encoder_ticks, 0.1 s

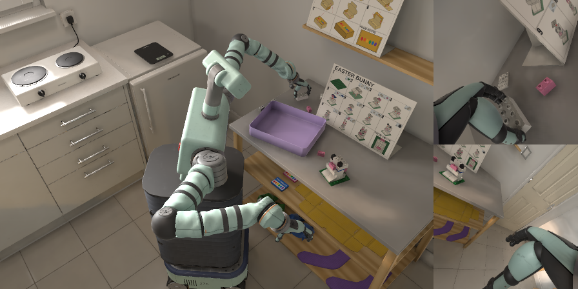R joints 106 134 -92 132 115 -59 26, 379 -419 213, 0 0 -100, 99 17 0, 81, tips 13 -10 103, 18 89 104, 3 90 105. L joints 98 104 -122 94 78 -25 57, 488 577 48, 0 1 -100, -93 -36 0, 59, tips 13 -6 105, 17 -77 105, 3 -78 105. Torso joints 176. Base. Camera 245 -1100 1298, -10 71 -70, 99 9 -5
3249,3578,998,3549,3354,1379,2348,81,13,-10,103,18,89,104,3,90,105,3166,3230,663,3116,2934,1761,2698,59,13,-6,105,17,-77,105,3,-78,105,176,0,0,2048

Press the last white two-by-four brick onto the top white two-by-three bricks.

3249,3577,998,3548,3353,1379,2349,81,13,-10,103,18,89,104,3,90,105,3203,3266,697,3192,3039,1726,2522,44,14,-18,104,17,-70,106,3,-73,105,176,0,0,2048
